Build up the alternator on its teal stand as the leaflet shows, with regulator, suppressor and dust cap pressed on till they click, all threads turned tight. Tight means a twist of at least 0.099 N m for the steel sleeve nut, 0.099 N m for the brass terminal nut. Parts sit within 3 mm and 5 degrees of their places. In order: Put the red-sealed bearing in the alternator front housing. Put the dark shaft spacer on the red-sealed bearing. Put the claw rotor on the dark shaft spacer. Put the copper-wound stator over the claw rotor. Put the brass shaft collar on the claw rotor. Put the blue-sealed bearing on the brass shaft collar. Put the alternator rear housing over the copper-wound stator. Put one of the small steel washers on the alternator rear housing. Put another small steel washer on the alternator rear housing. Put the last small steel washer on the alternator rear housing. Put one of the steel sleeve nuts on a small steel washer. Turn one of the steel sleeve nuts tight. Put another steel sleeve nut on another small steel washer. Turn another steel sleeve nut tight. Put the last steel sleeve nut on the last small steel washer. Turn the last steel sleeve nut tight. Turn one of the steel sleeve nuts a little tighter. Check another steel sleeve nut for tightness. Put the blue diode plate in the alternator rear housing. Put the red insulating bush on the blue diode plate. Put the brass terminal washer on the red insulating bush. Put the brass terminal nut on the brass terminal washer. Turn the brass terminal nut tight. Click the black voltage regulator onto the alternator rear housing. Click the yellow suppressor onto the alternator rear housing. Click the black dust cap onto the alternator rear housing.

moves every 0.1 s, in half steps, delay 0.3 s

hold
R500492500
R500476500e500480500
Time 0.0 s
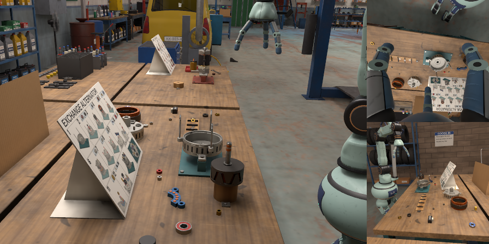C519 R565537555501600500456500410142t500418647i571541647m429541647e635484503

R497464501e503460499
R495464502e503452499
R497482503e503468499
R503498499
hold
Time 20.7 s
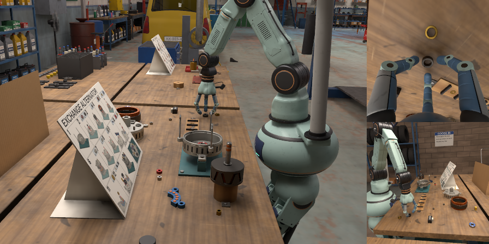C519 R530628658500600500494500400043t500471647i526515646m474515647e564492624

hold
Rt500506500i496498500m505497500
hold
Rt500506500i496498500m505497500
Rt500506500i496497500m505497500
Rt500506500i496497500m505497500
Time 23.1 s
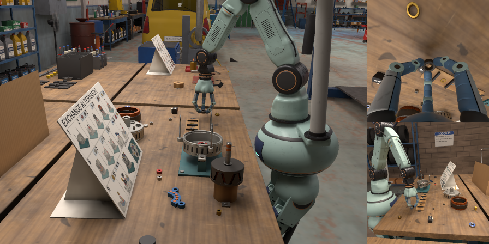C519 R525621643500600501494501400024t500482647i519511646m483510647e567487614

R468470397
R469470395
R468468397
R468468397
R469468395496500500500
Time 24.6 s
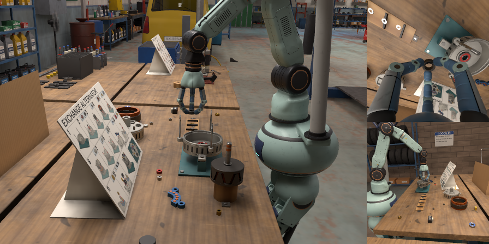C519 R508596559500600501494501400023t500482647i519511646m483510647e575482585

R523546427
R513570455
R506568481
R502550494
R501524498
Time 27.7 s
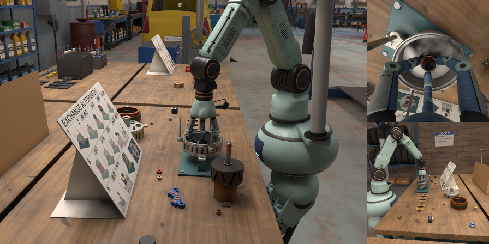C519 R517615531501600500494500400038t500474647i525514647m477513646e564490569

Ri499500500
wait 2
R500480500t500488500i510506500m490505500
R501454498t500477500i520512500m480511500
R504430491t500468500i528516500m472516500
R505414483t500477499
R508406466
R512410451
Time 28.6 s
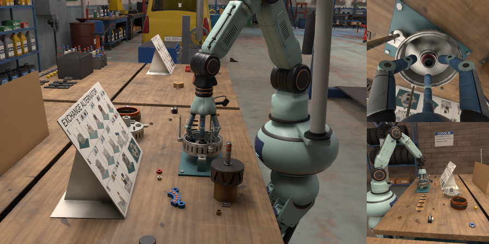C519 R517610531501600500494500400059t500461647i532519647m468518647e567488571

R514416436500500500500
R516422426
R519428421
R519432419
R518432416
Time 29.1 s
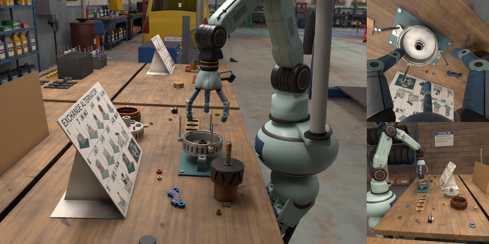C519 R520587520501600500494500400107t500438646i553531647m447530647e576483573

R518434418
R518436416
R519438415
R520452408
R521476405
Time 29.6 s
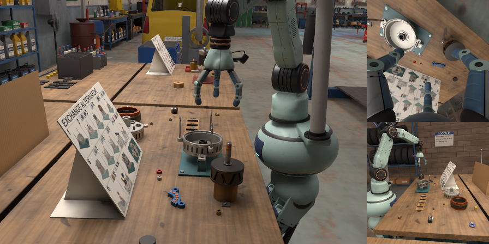C519 R524568499501600500494500400107t500438646i553531647m447531647e577485566

R517522414
R514564432
R509592458
R504604480
R501608494
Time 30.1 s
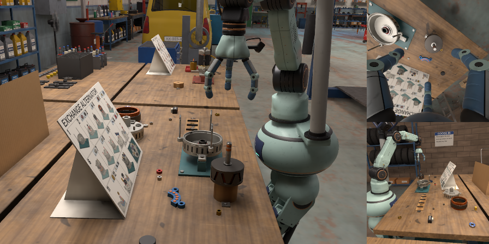C519 R530559475501600501494501400107t500438646i553531647m447531647e574493550

R499608497499500502500
R498600499
R500590500
R500568500
R500546500
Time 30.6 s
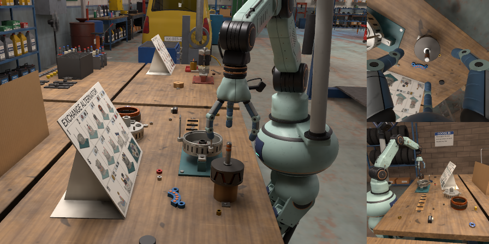C519 R531586469500600501494501400107t500438646i553531647m447531647e571499542

R500522500
hold
hold
R500500500
hold
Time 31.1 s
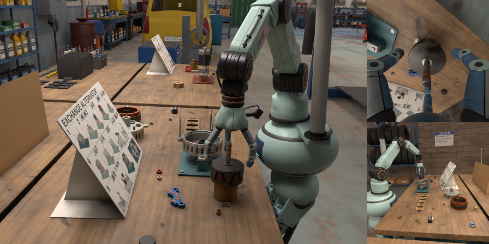C519 R531603469500600500494500400107t500438646i553531647m447531647e569503539

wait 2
R499518502
R499534502
R499538502
R499530502
R501518503
hold
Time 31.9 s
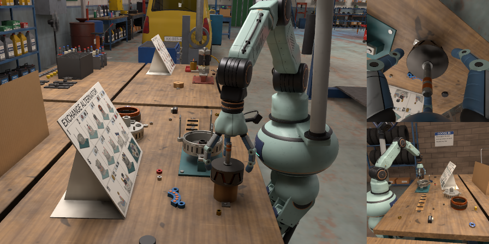C519 R531607469500600500494500400107t500438646i553531647m447531647e568505538

hold
Rt500509500i496498500m504498500
hold
Rt500506500i496498500m504498500
Rt500501500i496498500m504498500
Rt500499500i496497500m504498500
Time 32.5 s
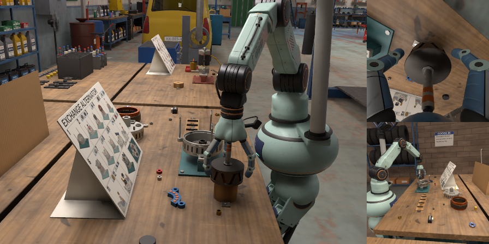C519 R531610470500600500494500400105t500440646i552530647m448530647e568506537

Rt500500501i496497500m504497500
Rt500502500i496497500m504497500
Rt500503500i496498500m504497500
Rt500503500i500501500m499500500
Rt500505500i492496500m508495500
Rt500517498i477486496m524486496
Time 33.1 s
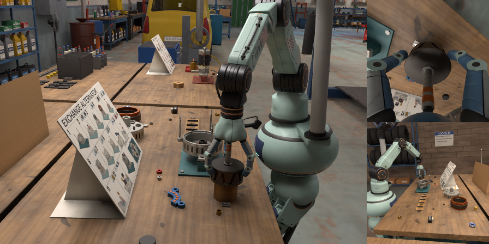C519 R531610470500600500494500400090t500447647i545526647m454526647e568506537

Rt500528494i463478488m538479488
Rt500531493i461477486m540477486
Rm539478486
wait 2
R500478500
R500456500
R500422500
R498400504497500501500
R490394518
R478412536
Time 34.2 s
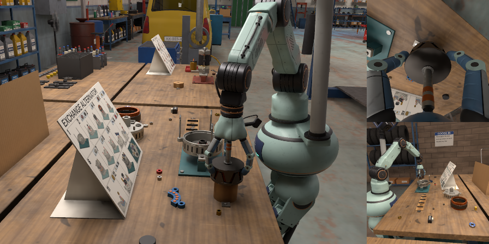C519 R531608469500600501494501400085t500449646i544525647m456526647e568505538

R462438558
R448458576
R443464587
R443464587
R445464587
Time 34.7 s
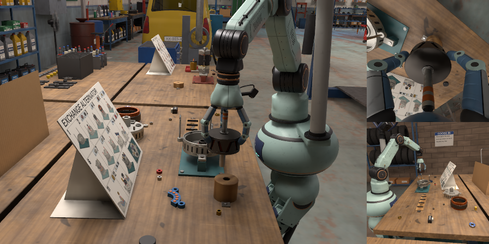C519 R526588476500600499494499400085t500449646i544525647m456526647e570497547

R450464587501500503500
R463464591
R482462597
R511464601
R534466597
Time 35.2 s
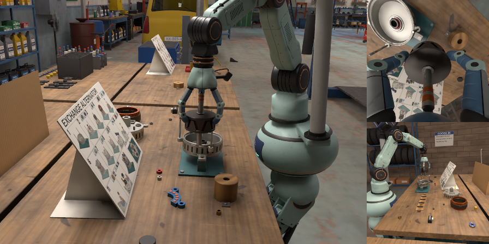C519 R511582499500600499494499400085t500449646i544525647m456526647e568491561

R543476582
R541490567
R528520542500500500500
R514544519
R504546506
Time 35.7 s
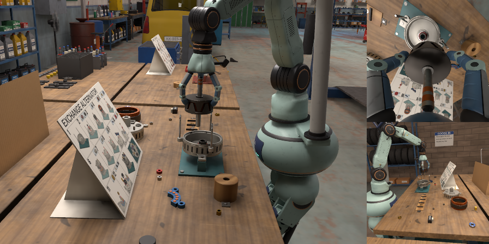C519 R514576524499600499494499400085t500449646i544525647m456526647e578482577

R502532501
R502512501
hold
R502486501
hold
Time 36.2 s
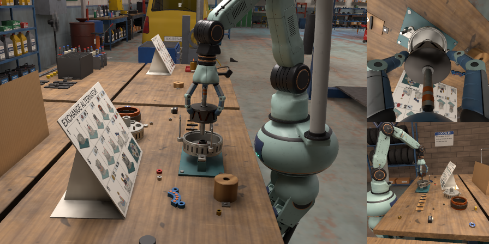C519 R517587530499600499494499400085t500449646i544525647m456526647e578481579

hold
hold
hold
R501502503
R501514503
R502516501
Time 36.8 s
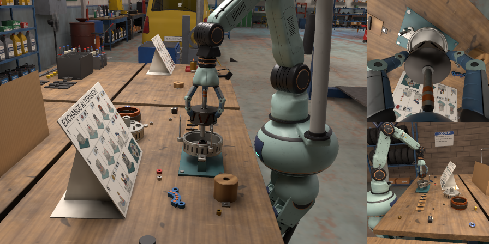C519 R517588530499600499494499400085t500449646i544525647m456526647e578482578

R502508501
R502500501
hold
hold
hold
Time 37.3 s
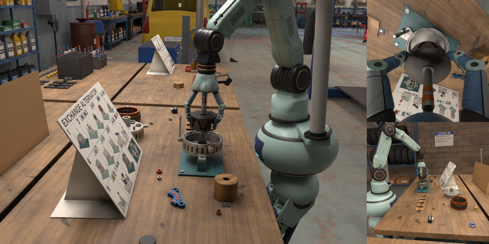C519 R517593530499600499494499400085t500449646i544525647m456526647e576483577

hold
hold
R504486502
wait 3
R499504502
R499520502
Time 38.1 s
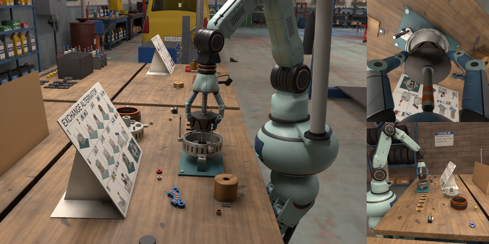C519 R518593530499600499494499400085t500449646i544525647m456526647e576483577

R502528501
R502528501
R502522501
R502512501
R502506501
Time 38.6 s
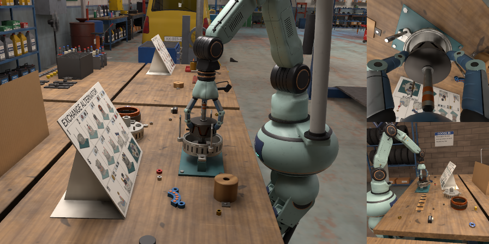C519 R517600530499600499494499400085t500449646i544525647m456526647e573484575

R502504501
hold
R501492503
hold
R502490501
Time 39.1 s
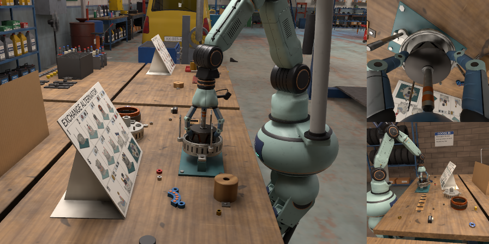C519 R518606530499600499494499400085t500449646i544525647m456526647e570486573

R500500500t500523496i470483492m530482492
Rt500508499i489494499m511494499
Rt500499500i501501500m499501500
Rt500497500i503501500m497502500
Rt500495500i504502500m496502500
R502500501t500493500i506504500m494503500
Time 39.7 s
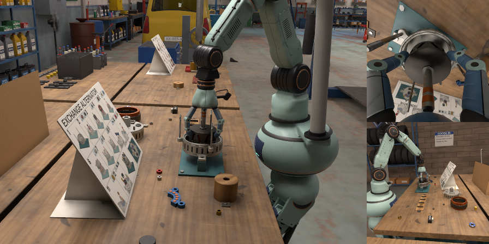C519 R517606530499600499494499400086t500449646i544525647m456526647e570486573

Rt500495500i505503500
Rt500498500i503502500m497501500
hold
hold
hold
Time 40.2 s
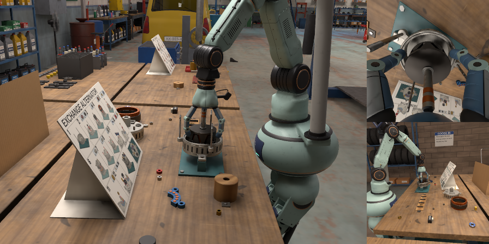C519 R518606531499600499494499400101t500441646i551529647m450530647e570486573

hold
hold
R498500499
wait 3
R500480500t500488500i510506499m490506499
R500456500t500480501i519511500m481511500
R501430503
R499416506
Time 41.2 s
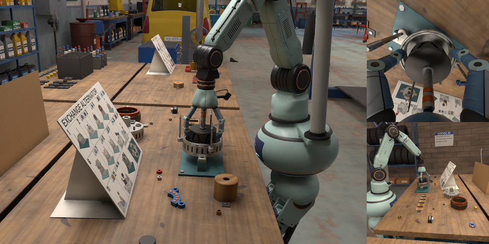C519 R517606530499600499494499400103t500440647i552530647m448530647e570486573

R491414522t500495499
R480426541
R471460568t500499500
R463496586502500501500
R458518593t500501500
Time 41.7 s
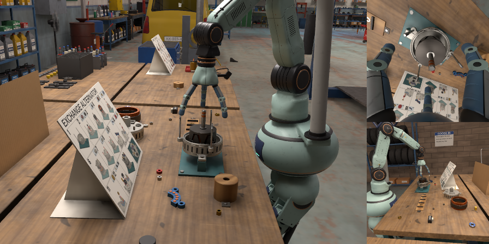C519 R516586534499600498494498400142t500419647i570540647m430541647e578481579

R458526593
R458530593503500499500
R458530593
R454530593
R451530590
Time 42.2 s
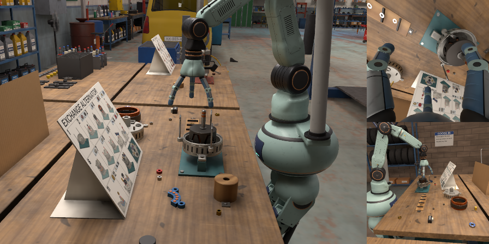C519 R506586557499600498494498400142t500419647i570540647m430541647e578481586

R445530587
R441530586
R439530581
R436530579
R431530575
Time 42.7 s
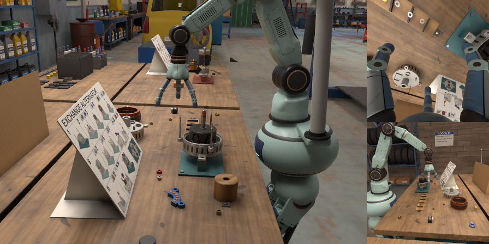C519 R493594581500600499495499400142t500419647i570540647m430541647e568484590

R425530572504500502500
R423530567
R420530566
R417530562
R416530560
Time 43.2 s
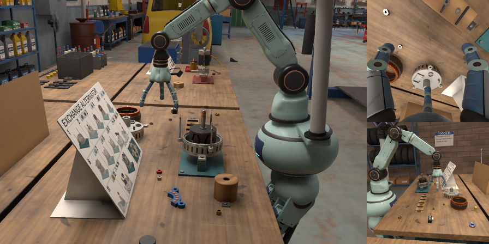C519 R475602602500600500495500400142t500419647i570540647m430541647e552494597

R416530560
R416528558
R421528553
R431524549
R447518536
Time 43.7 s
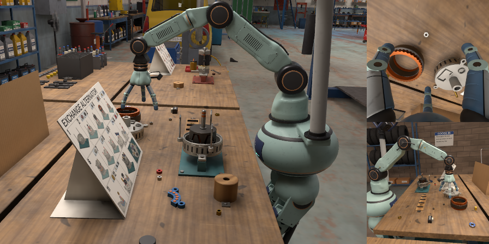C519 R453610619500600500495500400142t500419647i570540647m430541647e534511605

R464514524502500501500
R482508512
hold
hold
hold
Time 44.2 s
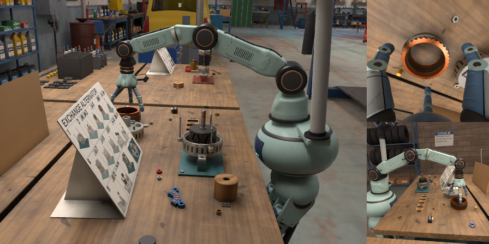C519 R438615629500600500495500400142t500419647i570540647m430541647e522533611

hold
hold
hold
R497514501
R497528503
R497536503
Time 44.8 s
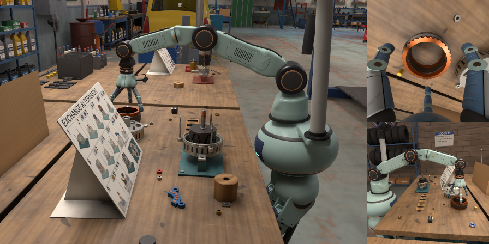C519 R438615629500600501495501400142t500419647i570540647m430541647e522534611

R497534503
R497530501
R499522502
R499512502
hold
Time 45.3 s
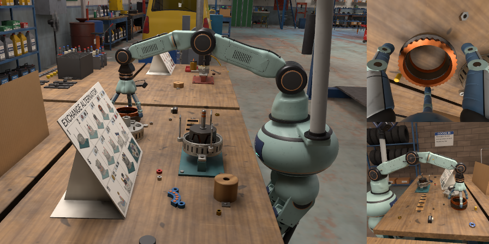C519 R437623630500600501495500400142t500419647i570540647m430541647e521538611

hold
Rt500505500i496498500m504498500
hold
Rt500504500
Rt500503499i497498499m503498499
Rt500503500i497498500
Rt500503500i497498500m503498500
Rt500503500i496498500m504498500
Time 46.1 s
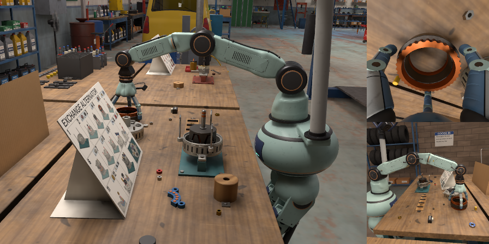C519 R437625630500600501495501400133t500426646i565537647m435537647e520540612

Rt500503500m504498500
Rt500503500i496498500m504498500
R500500500t500503500i501501500m501500500
Rt500505502i491495502m508495502
Rt500517503i474485502m525485502
Rt500530501i459476497m540476497
Rt500533499i455475495m544475495
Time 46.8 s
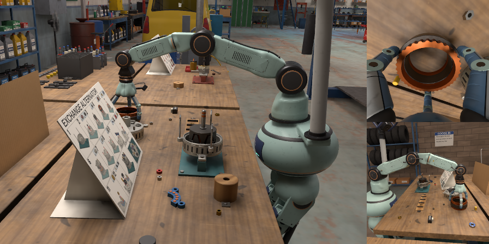C519 R437625630500600501495501400125t500430646i562536647m440535647e520540612

hold
hold
R500502500498502499500i456475495
hold
hold
R501480498500500500500
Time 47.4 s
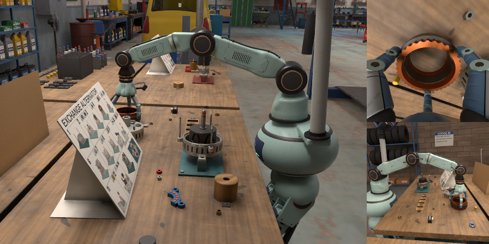C519 R437625630500600501495501400120t500432647i560534647m442534647e520540612

R504458495
R513430484499498502500
R526410470
R541416450500498500500
R554436434501496498500
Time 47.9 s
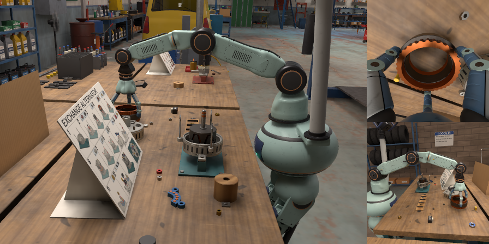C519 R438620629500600501495501400120t500432647i560535647m441533647e521538611

R561450424
R564452421498496499500i456474495m544477494
R565456424
R564458423498496499500
R564456421
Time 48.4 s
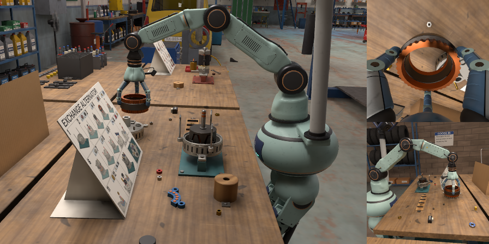C519 R450603613499600501497501400120t500432647i560535647m441533647e532515603

R564456423
R564456423501496498500
R562456422
R562456422498496499500
R564456423
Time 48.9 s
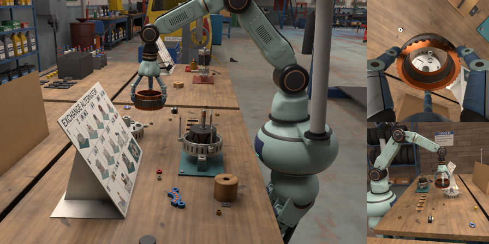C519 R467593592499600500500500400120t500432647i560534647m442533647e547497594

R564458423498498499500
R562458422500496500500
R562456420
R564456423499496497500
R563458425
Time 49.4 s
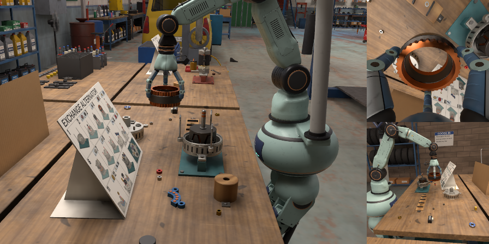C519 R484583571499600500503501400120t500432647i560534647m442534647e563487588

R562458422498496499500
R562456422
R564458423
R562468422498496499500
R561484424m544478494
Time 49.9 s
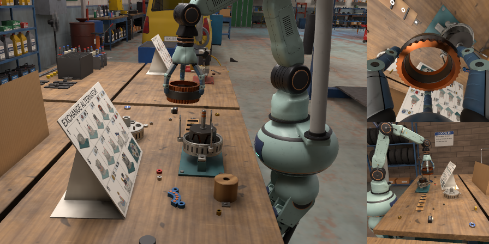C519 R501573550498600501506501400120t500432647i560534647m442534647e576481585

R548524440498496499500
R530564461500496500500
R512582481501496498500
R502578494
R500560500498498499500
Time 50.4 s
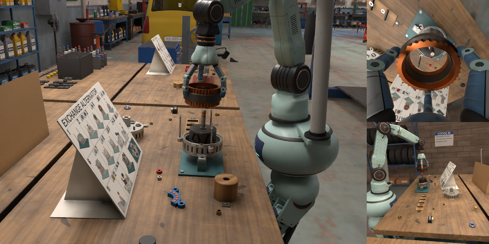C519 R516573532498600501509501400120t500432647i560534647m442534647e583480582

R500540500
R502516501
hold
hold
hold
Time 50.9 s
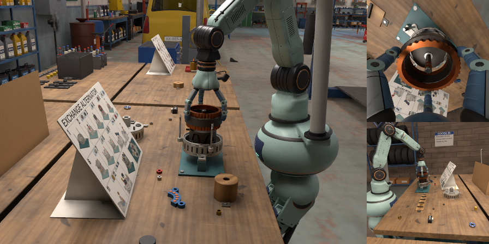C519 R517591530499600501511501401120t500432647i560534647m442534647e576482577

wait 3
R499512502
R499530502
R500538500
R500536500
R500528500
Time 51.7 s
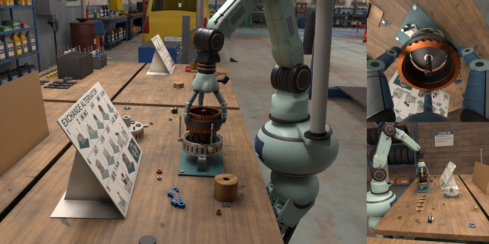C519 R517594531499600501511501401120t500432647i560534647m442534647e576483576

R502520501
R502514501
R502514501
R500512500
R500512500
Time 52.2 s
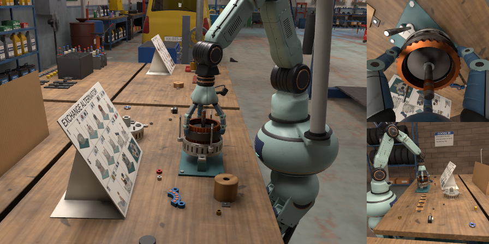C519 R517603531499600501511501401120t500432647i560534647m442534647e571485573

hold
hold
hold
R500504500t500516501i476487502m522488501
Rt500501500i500500501m500500501
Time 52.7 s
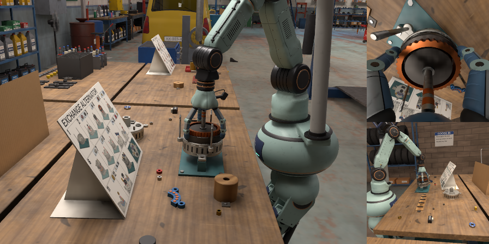C519 R517607530499600501511501401120t500432647i561534647m443534647e569486572

Rt500498500i502501500m498501500
Rt500496500i503502500m497502500
Rt500492500i506504500m493504500
Rt500493500i506504500
Rt500496500i501501500
hold
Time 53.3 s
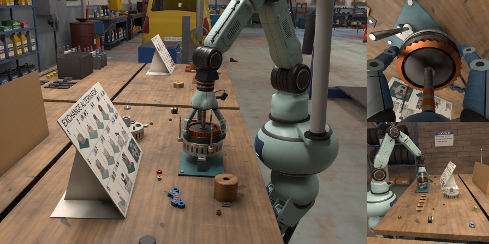C519 R517607530499600501511501401127t500429647i564536647m440535647e569487572

Rt500501500
hold
hold
R500480500
R500458500
R502438501
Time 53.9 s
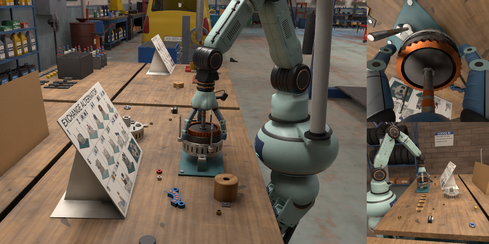C519 R517607530499600500511501401138t500423647i567538647m434539647e569487572

R500426504
R503436519
R507456535
R513486560
R516510579
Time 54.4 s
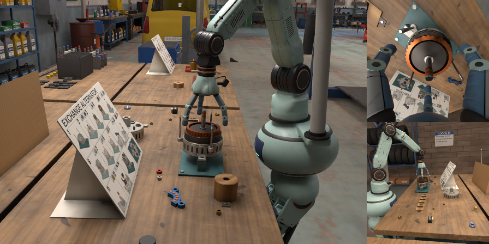C519 R517593531498600500511500401138t500423647i567538647m434539647e575483576

R518524590
R520528596
R522528596
R520530591
R516540574
